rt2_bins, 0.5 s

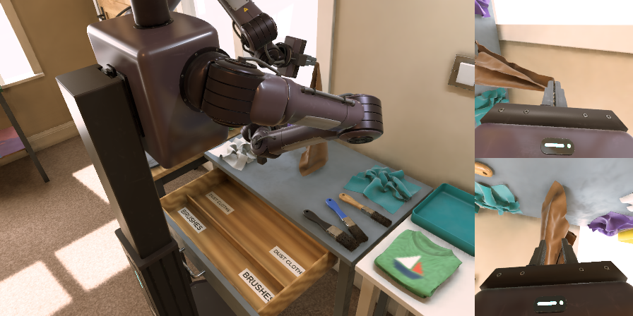R 459 -3 962, 83 1 -56, -16 96 -23, 31. L 553 23 1196, 91 0 -41, 41 0 91, 2. Base. Camera -241 -683 1613, 45 67 -59, 78 -61 -10

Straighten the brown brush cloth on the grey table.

0 136 152 126 172 124 97 183 132 117 130 128 128 128 249 128 128 128
